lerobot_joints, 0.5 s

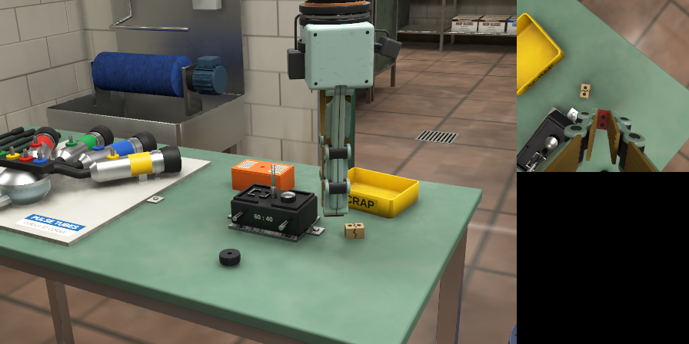R joints 30 49 88 1 43 30, 790 -438 87, 1 0 -100, 87 49 1, 17. Torso joints 163. Camera 1541 -139 424, -82 -46 -35, -47 88 -4
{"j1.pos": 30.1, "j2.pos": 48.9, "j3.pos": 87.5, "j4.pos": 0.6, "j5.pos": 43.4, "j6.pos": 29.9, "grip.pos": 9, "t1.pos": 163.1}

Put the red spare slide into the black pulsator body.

{"j1.pos": 36.2, "j2.pos": 47.4, "j3.pos": 81.3, "j4.pos": -0.1, "j5.pos": 51.4, "j6.pos": 47.3, "grip.pos": 0, "t1.pos": 163.0}
